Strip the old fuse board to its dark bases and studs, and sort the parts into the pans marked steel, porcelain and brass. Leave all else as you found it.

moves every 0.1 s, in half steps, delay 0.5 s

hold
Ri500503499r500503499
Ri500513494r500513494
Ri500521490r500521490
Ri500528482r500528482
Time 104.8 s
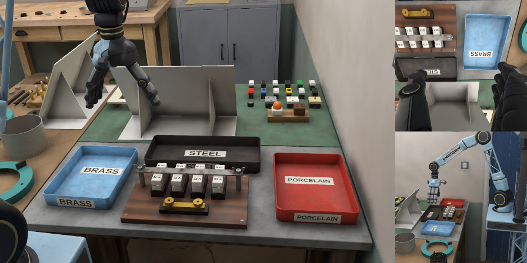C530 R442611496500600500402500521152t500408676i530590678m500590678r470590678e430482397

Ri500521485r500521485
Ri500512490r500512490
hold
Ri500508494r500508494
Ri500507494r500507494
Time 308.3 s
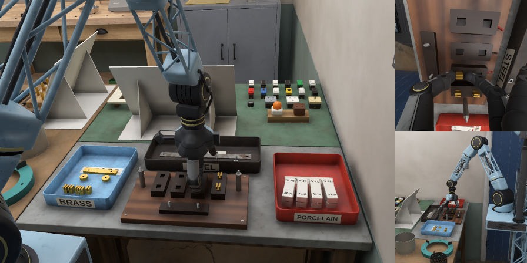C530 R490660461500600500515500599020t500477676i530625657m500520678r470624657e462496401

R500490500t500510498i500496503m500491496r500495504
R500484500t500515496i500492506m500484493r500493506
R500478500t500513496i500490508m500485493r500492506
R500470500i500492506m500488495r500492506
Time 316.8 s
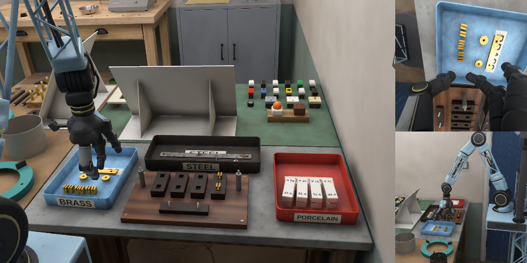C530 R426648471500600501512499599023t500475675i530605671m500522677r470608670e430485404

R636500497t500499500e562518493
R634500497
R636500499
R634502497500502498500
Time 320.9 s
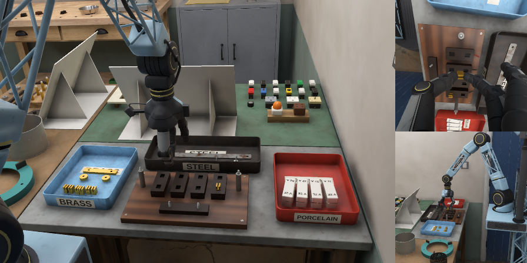C530 R469644471501600500512500599010t500481675i530596676m500514677r470595676e447487398

R394540500
R430552501
R468552501
R492534500
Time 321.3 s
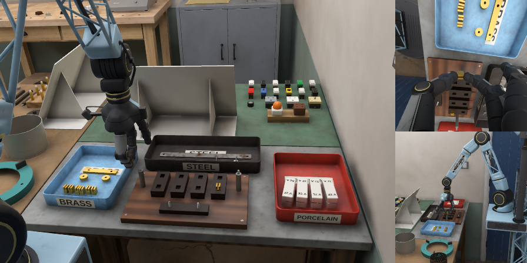C530 R438644471501600500510500599010t500481675i530595676m500514677r470595676e432483400

hold
hold
hold
R502500500
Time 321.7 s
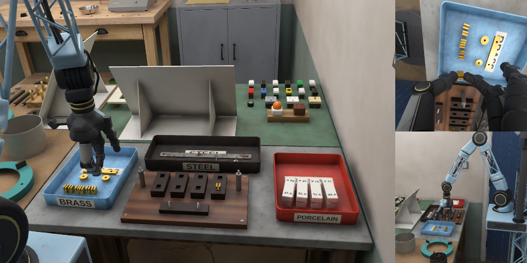C530 R419652471500600500508500600010t500481675i530595676m500514677r470595676e429487409

hold
hold
R502500500
hold
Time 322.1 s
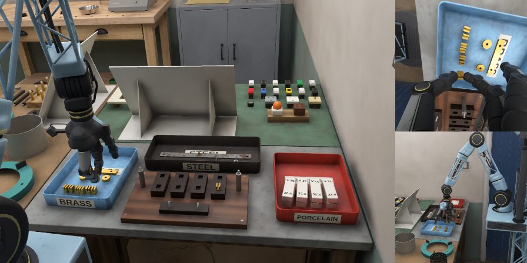C530 R419655471500600500509500600010t500481675i530595676m500514677r470595676e429487410

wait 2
R500524500
R500548498500498500500
R500556498
R500546498
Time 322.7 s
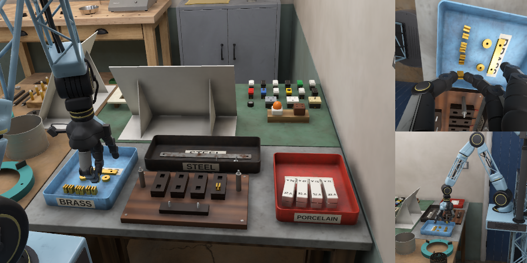C530 R419655471500600500508500600010t500481675i530595676m500514677r470595676e429487410

R500530498
R500520500
Rt500511495i500499500m500485494r500499500
hold
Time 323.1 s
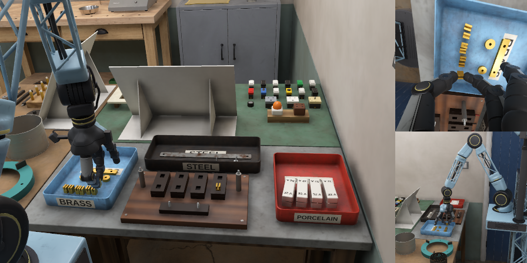C530 R420663470500600500508500600010t500481675i530595676m500514677r470595676e430491417

hold
hold
Rt500505498m500492497
Rt500499500m500499500
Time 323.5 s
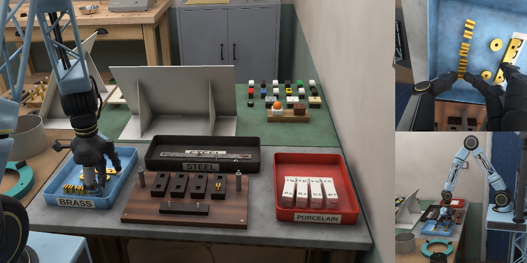C530 R419667470500600500508500600010t500481675i530595676m500514677r470595676e430494421

R500498500m500501500
Rt500499500
Rm500501500
R500496500t500499500i500502499m500501500r500502499
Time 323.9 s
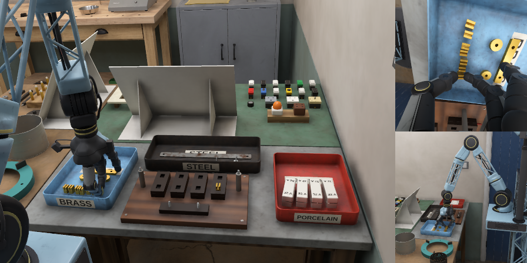C530 R419667470500600500508500600010t500481674i530594676m500515677r470594676e430493421

R502468498t500495500m500505499
R510436498t500494500
R536410493t500496500i500509496m500505500r500509496e496454414
R570404489500502500500t500498501i500519490r500515492
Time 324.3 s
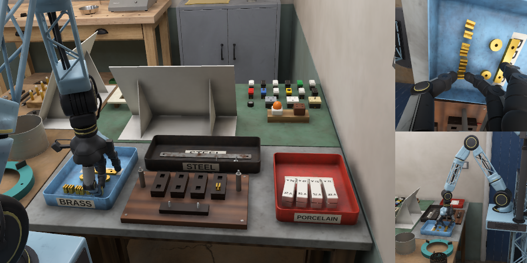C530 R419667470500600500508500600014t500479675i530594676m500517678r470594676e430493421

R604428484i500518490m500502501r500521488
R630462481498504500500i500516489m500502501r500519487
R644490481498504500500i500512490r500514490
R646498479498504500500i500510492r500508493
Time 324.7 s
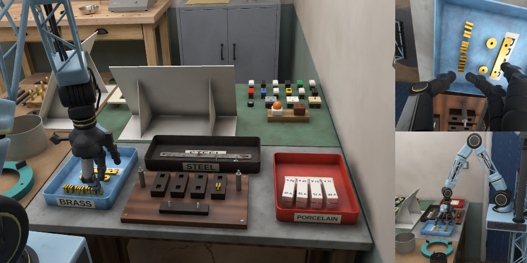C530 R422656470500600500507500600023t500475675i530597675m500521677r470597675e429488410

R644498477500504500500r500505496
R644500479
R644500479500504498500i500501499
R644502477
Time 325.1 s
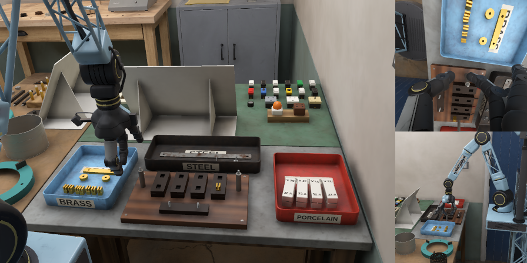C530 R446646467500600500510500600026t500474676i530618663m500523678r470619661e436484398

R642508477500504498500e568526493
R634520479e574532499
R600546486500504498500e568538513
R558566491
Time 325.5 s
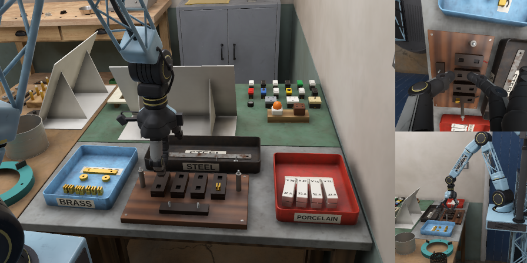C530 R475646462499600500512500599026t500474676i530624657m500524678r470625657e448487395

R522562496
R506538500
R498516502
hold
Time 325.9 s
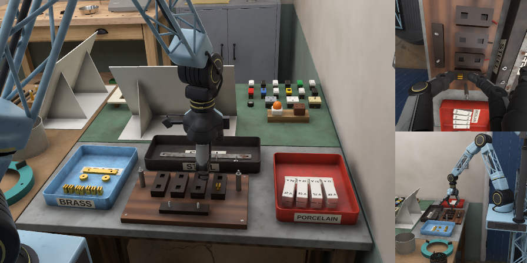C530 R501650459499600500514500599026t500474676i530625657m500524678r470625657e462493395

hold
hold
hold
R500500500
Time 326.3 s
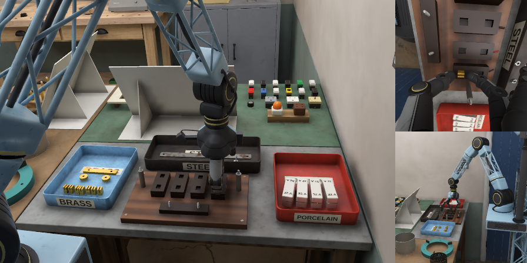C530 R504659458500600500515500599026t500474676i530625657m500524678r470625657e468498399

R500502500t500503500m500496500
R500506504t500506500m500495500
R500508506t500509500m500495500
Rt500504500m500495500
Rt500499500m500496500
